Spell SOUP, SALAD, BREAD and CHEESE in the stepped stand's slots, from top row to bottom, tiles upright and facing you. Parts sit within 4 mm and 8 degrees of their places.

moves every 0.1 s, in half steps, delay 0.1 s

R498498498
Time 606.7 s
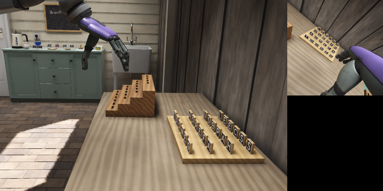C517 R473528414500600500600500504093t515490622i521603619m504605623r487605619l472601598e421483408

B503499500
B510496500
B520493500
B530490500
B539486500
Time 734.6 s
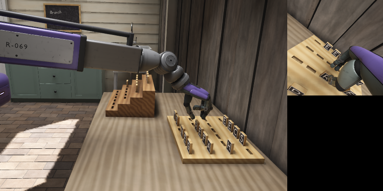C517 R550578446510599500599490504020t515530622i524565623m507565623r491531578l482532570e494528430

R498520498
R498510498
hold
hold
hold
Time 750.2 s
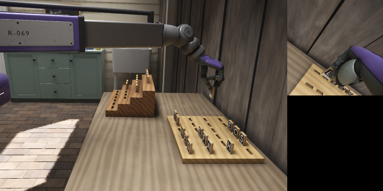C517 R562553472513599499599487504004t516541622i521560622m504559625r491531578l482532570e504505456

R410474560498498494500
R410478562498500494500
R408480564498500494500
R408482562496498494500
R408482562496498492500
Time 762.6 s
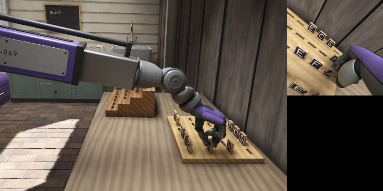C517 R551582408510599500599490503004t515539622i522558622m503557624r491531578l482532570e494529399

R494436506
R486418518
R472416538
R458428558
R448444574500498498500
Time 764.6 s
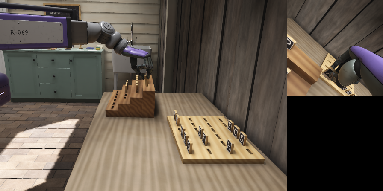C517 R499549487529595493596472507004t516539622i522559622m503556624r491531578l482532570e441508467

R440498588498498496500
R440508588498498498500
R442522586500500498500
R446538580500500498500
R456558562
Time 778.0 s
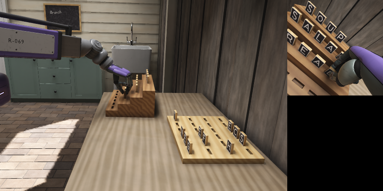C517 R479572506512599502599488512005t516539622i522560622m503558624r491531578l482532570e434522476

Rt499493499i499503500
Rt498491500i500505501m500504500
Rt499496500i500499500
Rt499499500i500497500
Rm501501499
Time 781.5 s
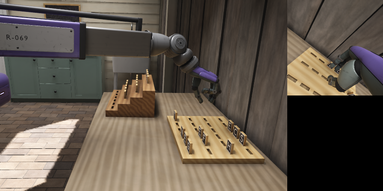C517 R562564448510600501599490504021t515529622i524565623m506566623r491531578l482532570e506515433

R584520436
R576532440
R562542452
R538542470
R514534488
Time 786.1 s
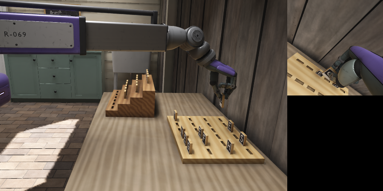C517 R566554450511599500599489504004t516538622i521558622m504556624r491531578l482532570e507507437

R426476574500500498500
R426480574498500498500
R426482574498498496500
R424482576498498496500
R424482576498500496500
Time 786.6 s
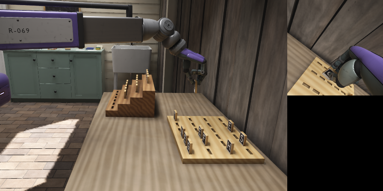C517 R544549473515599498599485504004t516538622i521558622m504556624r491531578l482532570e488503455

R424482576498500496500
R422482576498498494500
R424482574498498494500
R424482576498498496500
R426484576498500496500
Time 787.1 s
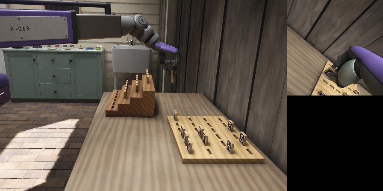C517 R523544494520598496598480506004t516538622i521558622m504556624r491531578l482532570e468501473

R426484574498500494500
R426482574498498494500
R424482576498498494500
R424482578498498496500
R424482576498500496500
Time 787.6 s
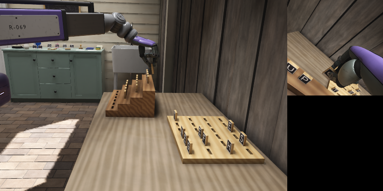C517 R505540513526596494597475507004t516538622i521558622m504556624r491531578l482532570e450499492

R424482576498500494500
R424484576498498496500
R426486576498498496500
R426490576498500496500
R424496576498500496500
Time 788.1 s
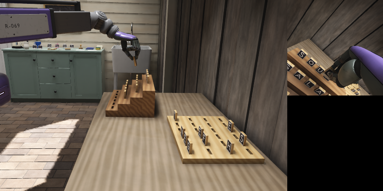C517 R483536537531595492595470508004t516538622i521558622m504556624r491531578l482532570e431498511

R426508574
R428524572500498498500
R440546562
R452568550500500500500
R470588530500500500500
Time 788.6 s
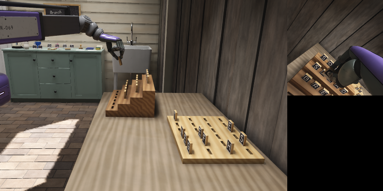C517 R465546555533594491594468508004t516538622i521558622m504556624r491531578l482532570e416507529

R486600512
R496602502
R500592498
R500572498
R500548498
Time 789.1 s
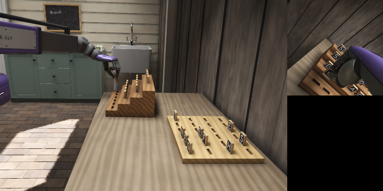C517 R463570557533594491594468508004t516538622i521558622m504556624r491531578l482532570e414529531

R500520498
hold
hold
R500498498
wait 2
R502498498
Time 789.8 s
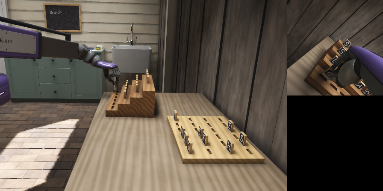C517 R463574557533594491594468509004t516538622i521558622m504556624r491531578l482532570e415531531

hold
R502498498
hold
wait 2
R502504498496488502500
R502512498492480504500
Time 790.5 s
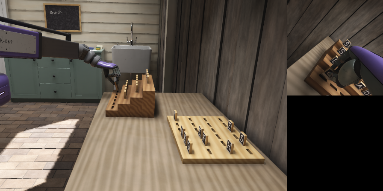C517 R464575557532594491594469512004t516538622i521558622m504556624r491531578l482532570e415531530

R502510498494486502500
R500506500498494500500
R498502500
R496500502
R494498502
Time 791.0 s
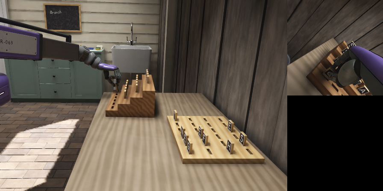C517 R464577557532594490593470519004t516538622i521558622m504556624r491531578l482532570e415533529

R496500502500500502500
R506502498506502514500
R516504492512502526500
R518508488516502528500
R516510486516502522500
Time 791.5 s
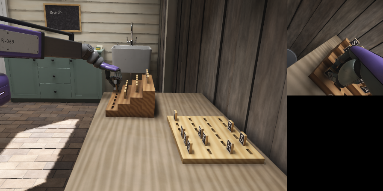C517 R465579556518598497597483516004t516538622i521558622m504555624r491531578l482532570e422530526

R508506492510500512500
R502502496504500504500
hold
R500498498
Rt497492499i500503500m500504500
Rt498493499i499503500
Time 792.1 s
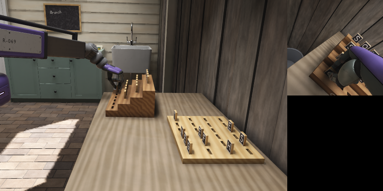C517 R466580556512599501598487516004t516538622i521559622m504556624r491531578l482532570e425529523

Rt499492499i499503500
Rt499493500i500505501m500504500
Rt499498501i501500501
Ri501498500m500504500
Rt500502500i500499500
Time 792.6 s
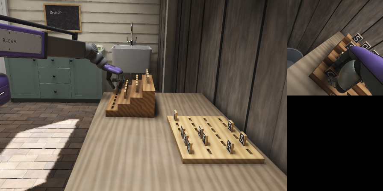C517 R466580556513599501598487516019t513528622i521563623m504562624r491531578l482532570e425529523

Ri500502500m500502499
Rt500501500i500502501
hold
hold
R500480498t502500500i503502500m503501500
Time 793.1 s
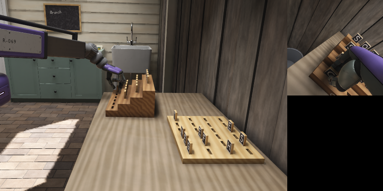C517 R466580556513599501598487516019t513530622i521564623m504564623r491531578l482532570e425529523

R500458498i503502500
R502430496m502501500
R504410492
R514402476
R528408458
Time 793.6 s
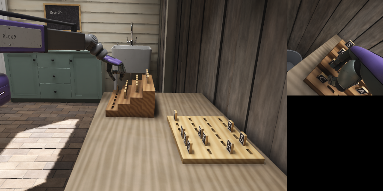C517 R467564555513599501598487516020t515530622i524565623m507565623r491531578l482532570e426513521

R542426436
R554448420
R560466412
R562478408500502500500
R562490408
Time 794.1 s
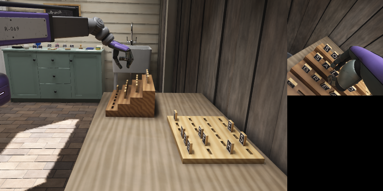C517 R480548536512599502598488516020t515530622i524565623m507565623r491531578l482532570e437502502

R562498406500502500500
R562502406500504500500
R562502408
R562502406
R562504406500504500500
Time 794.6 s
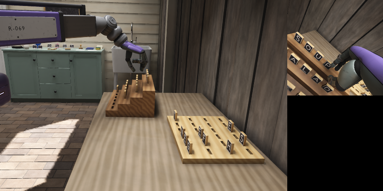C517 R499549508512599502598488513020t515530622i524565623m507565623r491531578l482532570e451502479

R560504408
R562502408500504500500
R562502406498504500500
R562502406498504500500
R560502408500504498500
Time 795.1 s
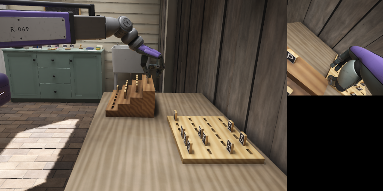C517 R514550486511599501599489510020t515530622i524565623m507565623r491531578l482532570e464503459

R560502408500504498500
R560502408500504500500
R562502408500504500500
R562502406500504500500
R560502408
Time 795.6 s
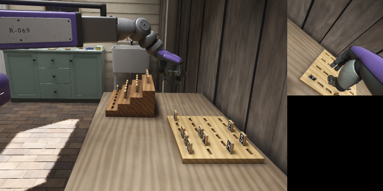C517 R531551461511599501599489507020t515530622i524565623m507565623r491531578l482532570e479504439

R560502408500504498500
R562502406
R562504406498502500500
R560508408
R560516408500502500500
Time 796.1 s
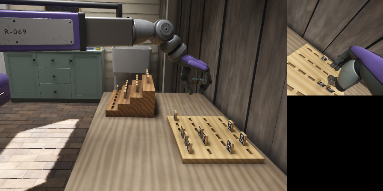C517 R548552436510599501599490505020t515530622i524565623m507565623r491531578l482532570e494506420

R558522410
R554536414
R550548422
R540566436
R530576452
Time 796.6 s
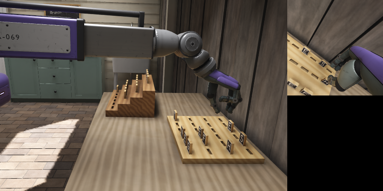C517 R564563413510599501599490504020t515530622i524566623m507565623r491531578l482532570e507516402

R514566474
R504546490
R498522496
hold
hold
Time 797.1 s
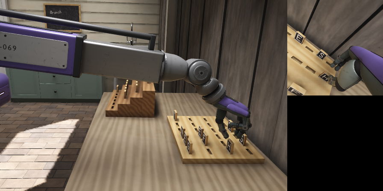C517 R567576408510599501599490504020t515530622i524566623m507565623r491531578l482532570e509526399

hold
hold
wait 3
R498512500
R496526500
R496528498
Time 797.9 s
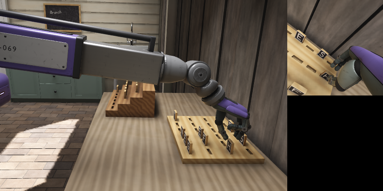C517 R567579409510599501599490504020t515530622i524566623m507565623r491531578l482532570e509528400

R498520498
R500510498
hold
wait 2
Rt501508500i498497499m498497500
hold
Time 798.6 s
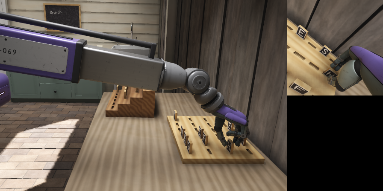C517 R567582409510599501599490504020t515530622i524565623m506565623r491531578l482532570e509531400

Rt501508500i498497500m498497500
Ri499497500m499496500
Ri500497500
Ri500497499m500496500
Rt500502499i500497499
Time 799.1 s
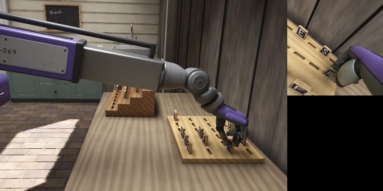C517 R567582409510599501599490504006t516538622i522560622m504560623r491531578l482532570e509531400

Rt499504499i500497499m500496500
Rt499506498i500497499
Rt500508497m499496500
Rt500510496i499497499
Rt500511496m500494498
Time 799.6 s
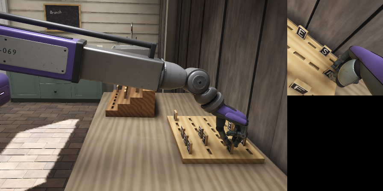C517 R567582409510599501599490504004t516539622i522559622m503558624r491531578l482532570e509531400

R498494498t500511496m501492497
R498480498
R498462500
R494434504
R488414510
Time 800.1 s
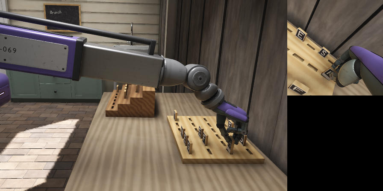C517 R567577409510599501599490504003t516540622i521560622m503557624r491531578l482532570e509524400

R476410526
R464416546
R450434564
R442450572500500498500
R438466578
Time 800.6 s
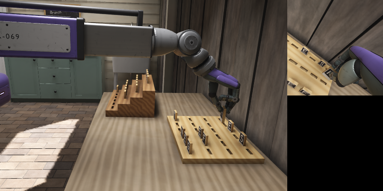C517 R557556421511599500599489504003t516540622i521560622m503557624r491531578l482532570e498508411

R436476582498500498500
R434486584498500498500
R434490584498500496500
R434492584500500496500
R434494584500498496500
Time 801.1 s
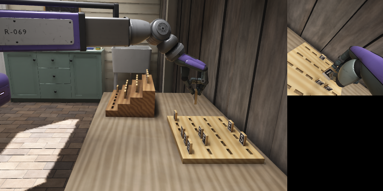C517 R540551444514599498599486504003t516540622i521560622m503557624r491531578l482532570e481505431

R434494584498498496500
R434494584498500494500
R434494582498500494500
R432496584498498494500
R434496584498498494500
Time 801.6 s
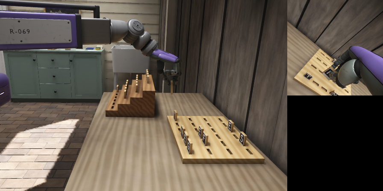C517 R521550469520598496598480505003t516540622i521560622m503557624r491531578l482532570e464506450

R434494584498498494500
R434494584498498496500
R434494584498500496500
R434496584498500494500
R434496584498498494500
